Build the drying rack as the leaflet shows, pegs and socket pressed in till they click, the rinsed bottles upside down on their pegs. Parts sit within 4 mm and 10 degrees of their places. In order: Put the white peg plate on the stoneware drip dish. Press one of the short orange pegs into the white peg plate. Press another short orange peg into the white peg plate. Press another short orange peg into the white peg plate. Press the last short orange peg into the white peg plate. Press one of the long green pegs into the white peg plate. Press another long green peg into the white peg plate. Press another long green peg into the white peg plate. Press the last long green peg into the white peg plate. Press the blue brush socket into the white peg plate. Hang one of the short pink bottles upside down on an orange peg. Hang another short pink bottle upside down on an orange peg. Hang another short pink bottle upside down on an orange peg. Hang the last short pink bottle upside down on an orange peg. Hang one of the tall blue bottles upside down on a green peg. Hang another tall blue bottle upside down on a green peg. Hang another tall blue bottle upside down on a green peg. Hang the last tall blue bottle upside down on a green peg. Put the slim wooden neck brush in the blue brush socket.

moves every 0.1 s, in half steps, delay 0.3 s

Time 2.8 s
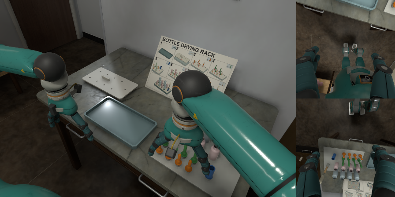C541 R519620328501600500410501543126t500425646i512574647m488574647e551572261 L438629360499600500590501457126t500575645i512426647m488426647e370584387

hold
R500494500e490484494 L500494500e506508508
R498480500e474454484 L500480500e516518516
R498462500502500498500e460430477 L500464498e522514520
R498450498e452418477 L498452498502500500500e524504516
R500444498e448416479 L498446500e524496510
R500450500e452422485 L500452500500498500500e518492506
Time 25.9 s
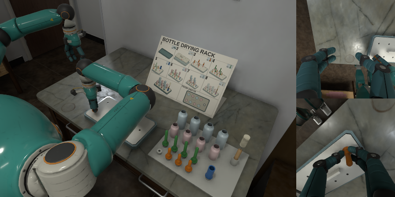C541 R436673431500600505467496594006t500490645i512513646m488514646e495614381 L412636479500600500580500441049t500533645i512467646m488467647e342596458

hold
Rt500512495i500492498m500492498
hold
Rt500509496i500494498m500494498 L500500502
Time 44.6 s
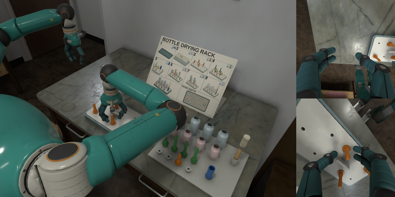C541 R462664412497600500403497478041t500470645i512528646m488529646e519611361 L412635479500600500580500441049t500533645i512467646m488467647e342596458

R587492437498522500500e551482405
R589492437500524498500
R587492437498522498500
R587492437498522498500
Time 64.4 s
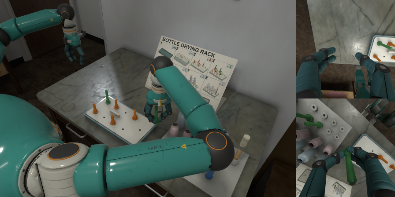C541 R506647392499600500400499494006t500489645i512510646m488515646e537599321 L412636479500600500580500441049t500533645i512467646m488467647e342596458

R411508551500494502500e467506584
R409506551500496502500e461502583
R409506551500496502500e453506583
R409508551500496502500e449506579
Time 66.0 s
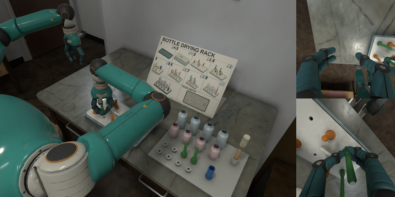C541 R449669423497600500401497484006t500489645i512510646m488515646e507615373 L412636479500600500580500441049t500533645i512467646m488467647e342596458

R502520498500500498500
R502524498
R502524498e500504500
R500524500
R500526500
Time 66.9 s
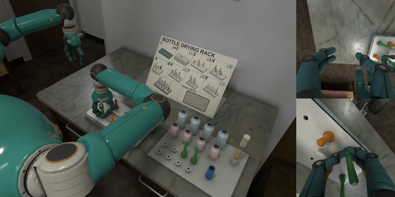C541 R449675423497600500401497484005t500490644i512510646m488515646e507617373 L412635478500600500580500441049t500533645i512467646m488467647e342596458

R502508500t500501500i500499500m500499500
R500504500t500498500i500502500m500501500
R500496500t500497500i500503500m500503500
R500460500t500496500i500505500m500504500
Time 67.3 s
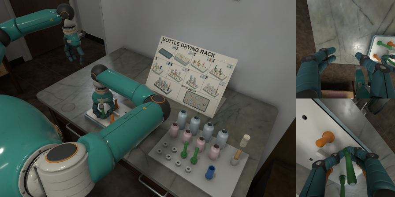C541 R449675423497600500401497484006t500489645i512510645m488515646e507618373 L412636478500600500580500441049t500533645i512467646m488467647e342596458

R500420502t500490500i500510500m500509500
R502398500t500485501i500516501m500514501
R508400494t500487500m500510501
R536424480t500492500m500505500
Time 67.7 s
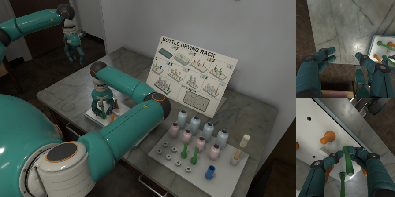C541 R449666423498600500401498484016t500484645i512515645m488519646e507613373 L412636479500600500580500441049t500533645i512467646m488467647e342596458

R568452463
R585478451e563484435
R591494447
R591502445500500498500
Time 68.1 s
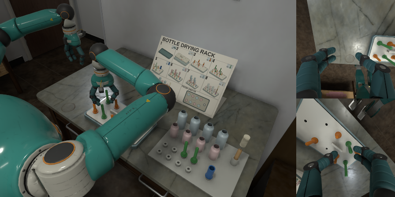C541 R457649418498600500401498484040t500471645i512527646m488529646e513604368 L412636479500600500580500441049t500533645i512467646m488467647e342596458

R593502445
R593502447
R595502445
R593502445e535490408
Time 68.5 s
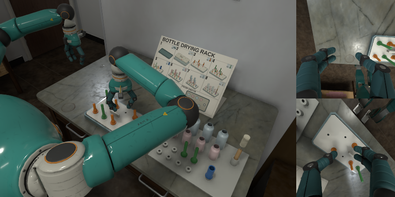C541 R475649408498600501401498484040t500471645i512528646m488529646e524604355 L412636479500600500580500441049t500533645i512467646m488467647e342596458

R593500445500500498500e527484408
R591500447e519482412
R593500445
R593502445498500498500
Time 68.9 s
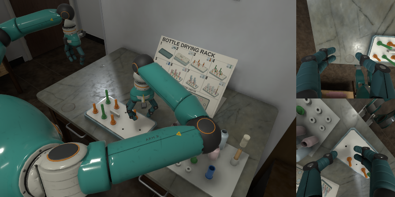C541 R498649395498600500401499484040t500471645i512528646m488529646e535602330 L412636479500600500580500441049t500533645i512467646m488467647e342596458

R593502445
R591502447500500498500
R591502447
R577516455500500498500
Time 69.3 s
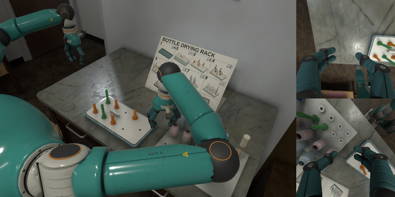C541 R519649383499600500401499484040t500471645i512528646m488529646e537599311 L412636479500600500580500441049t500533645i512467646m488467647e342596458

R558528465
R532522480500500498500
R510506494
hold
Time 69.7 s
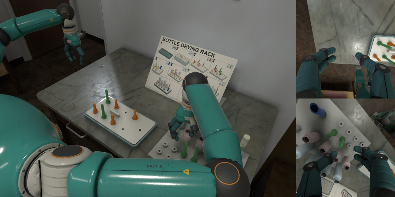C541 R534652374499600500401499484040t500471645i512528646m488529646e537597300 L412636478500600500580500441049t500533645i512467646m488467647e342596458

hold
R500524502t500504500i500496500m500497500
R500550504m500496500
R500560502t500505500i500496500
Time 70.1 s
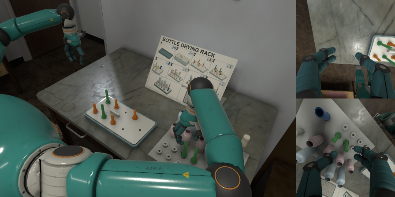C541 R537653373500600500401500484040t500471645i512528646m488529646e536597298 L412636479500600500580500441049t500533645i512467646m488467647e342596458

R500558500t500504500i500496500m500496500e502516506
R500558500t500504500i500496500m500496500e502514506
R500554500t500504500i500496500
R500542500t500504500i500496500m500496500
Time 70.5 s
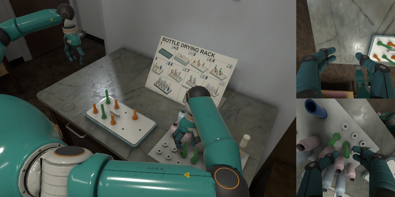C541 R537664373500600500401500484032t500475645i512524646m488525646e537600298 L412636479500600500580500441049t500533645i512467646m488467647e342596458

R500530500t500504500i500496500m500496500
R500516500t500504500i500496500
Rt500504500i500496500m500496500
Rt500504500i500496500m500496500
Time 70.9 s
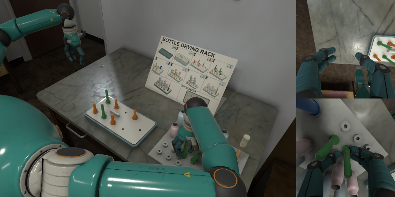C541 R537674373499600500401499484023t500480645i512520646m488521646e537603299 L412635479500600500580500441049t500533645i512467646m488467647e342597458

Rt500504500i500496500
Rt500504500i500496500m500496500
Rt500504500i500496500m500496500
R500492500t500499500i500495500
R500454500t500502499i500499499m500499500
R500414502t500507497i500496498m500497498
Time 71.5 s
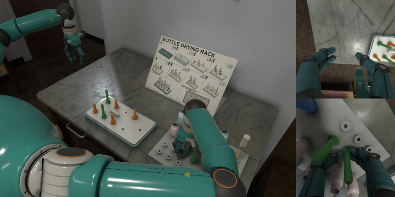C541 R537676373500600500401500484011t500486645i512514646m488515646e537604299 L412636479500600500580500441049t500533645i512467646m488467647e342597458

R496396504t500512495i500494497m500494497
R488400510t500512495i500493497m500493497
R464430534i500492497m500492497e502484536
R439466559
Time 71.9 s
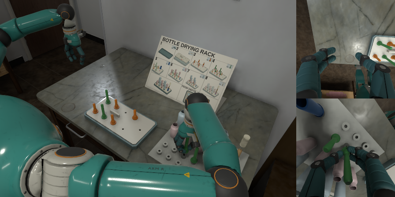C541 R537663373500600500401500484008t500487645i512512646m488514646e537599298 L412636479500600500580500441049t500533645i512467646m488467647e342597458

R427490571498500502500t500509496
R423504573498500504500
R425502573
R423502571
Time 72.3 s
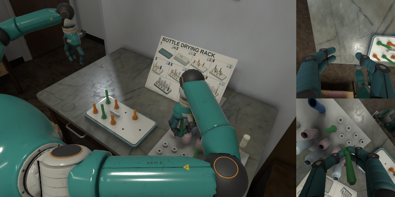C541 R529650380500600501401500484007t500489644i512511646m488514646e537597306 L412635479500600500580500441049t500533645i512467646m488467647e342596458

R421502573500500502500e483510592
R421504573e477506592
R423504573500500502500
R423502573
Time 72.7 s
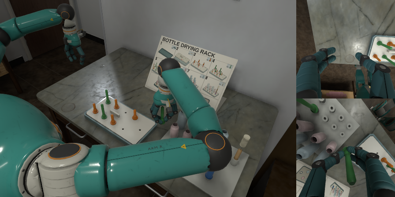C541 R512650396499600500401499484007t500489644i512511646m488514646e536603326 L412636479500600500580500441049t500533645i512467646m488467647e342596458

R423502573502500502500
R423504573
R423504571500500502500
R427512567
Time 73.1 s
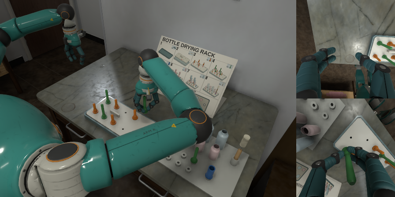C541 R493651414498600499401498484007t500489644i512511646m488514646e527605351 L412636479500600500580500441049t500533645i512467646m488467647e342596458

R447540551e457514551
R468568528
R486578512
R496570502
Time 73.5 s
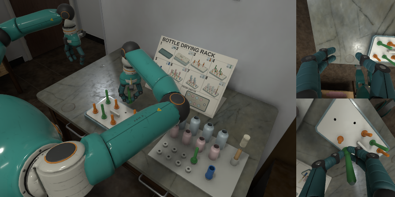C541 R477653429497600499401497483007t500489644i512511646m488514646e515607366 L412636479500600500580500441049t500533645i512467646m488467647e342596458

R500540500
R500514498
hold
hold
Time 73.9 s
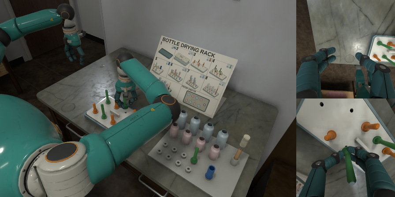C541 R474669431497600499401497484006t500489644i512511646m488514646e514615367 L412636479500600500580500441049t500533645i512467646m488467647e342596458

R500508502
R500518502500500498500
R500524500
R500524500
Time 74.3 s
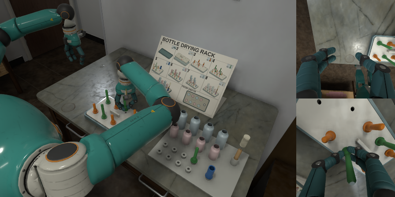C541 R474669431497600500401497483006t500489644i512511646m488514646e514615367 L412636479500600500580500441049t500533645i512467646m488467647e342596458

R502524500
R502526500
R502522500
hold
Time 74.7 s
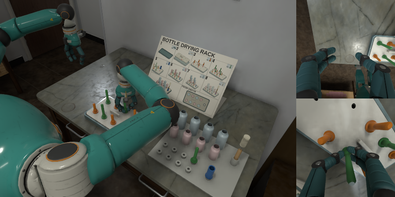C541 R473673432497600500401497483006t500489644i512511646m488514646e513617367 L412635478500600500580500441049t500533645i512467646m488467647e342596458

R502514500
hold
Rt500507498i500495499m500494498
R502510500t500502499i500498499m500498499
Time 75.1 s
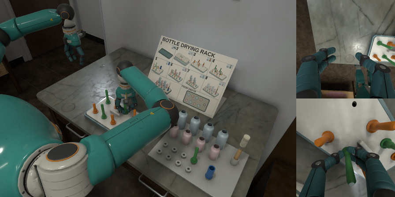C541 R474675432497600500401497483006t500489644i512511645m488514645e513618367 L412636478500600500580500441049t500533645i512467646m488467647e342596458

R502508500t500499500i500501500m500501500
R502504500t500498500i500502500m500502500
R502496500t500497500i500504501m500504501
R502464500t500496500i500505501m500505501
R500426500t500486501i500515501m500514501
R500404500t500486501i500514501e504444504
R504402496m500508500e506442500
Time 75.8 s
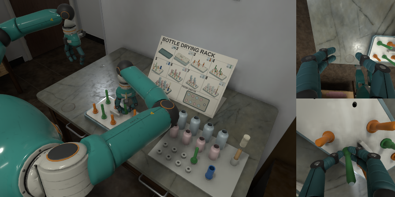C541 R474672432497600500401497483013t500485644i512514646m488517646e513616367 L412636479500600500580500441049t500533645i512467646m488467647e342596458

R528420476t500495500e522456480
R551448453t500498500
R567474439
R575494431500500500500t500499500
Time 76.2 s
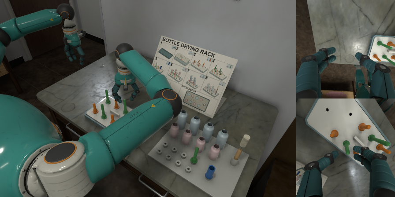C541 R475654430498600500401498484038t500472645i512527647m488528646e514607367 L412636479500600500580500441049t500533645i512467646m488467647e342596458

R577500429
R575502429
R577500429498500498500e539490411
R577500431e533486410
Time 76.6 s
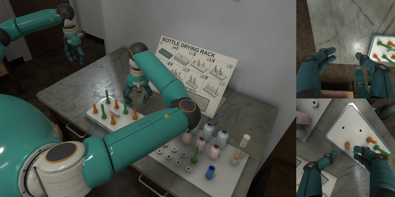C541 R490649417498600500401498484040t500471645i512528647m488528646e525604354 L412636479500600500580500441049t500533645i512467646m488467647e342596458

R577500429500500498500e525490414
R577502429e519486412
R577502429
R577500429
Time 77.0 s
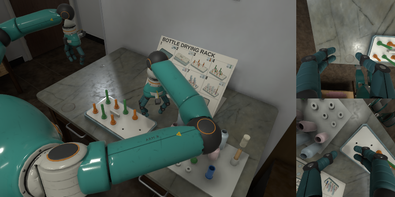C541 R507649401499600500401499484040t500471645i512528647m488528646e534603334 L412636479500600500580500441049t500533645i512467646m488467647e342596458

R577500429500500498500
R577500429
R577500427
R575504431500500498500
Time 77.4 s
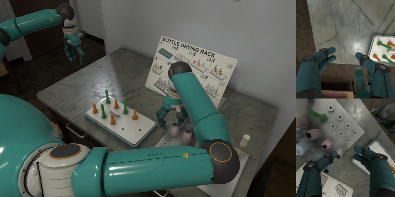C541 R524649386499600500401499484040t500471645i512528647m488528646e537600314 L412636479500600500580500441049t500533645i512467646m488467647e342596458

R563516441
R547526455
R526520476
R508508494
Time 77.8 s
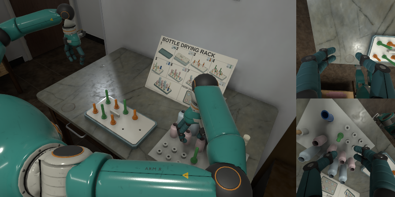C541 R543651369500600501401500484040t500471645i512528647m488528646e535595294 L412636478500600500580500441049t500533645i512467646m488467647e342596458

hold
hold
R500524500t500504500i500496500m500496500
R502548500t500505500i500495500
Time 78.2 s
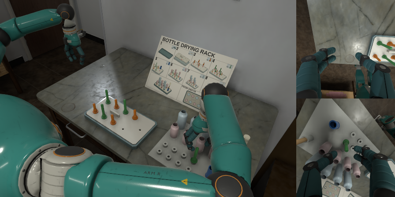C541 R546654366500600500401500484040t500471645i512528647m488528646e535595292 L412636479500600500580500441049t500533645i512467646m488467647e342596458

R502558500t500505500i500495500m500496500
R500560500t500505500i500495500m500496500e504512504
R500560500500500498500t500505500i500495500m500496500
R500554500t500505500i500495500m500496500
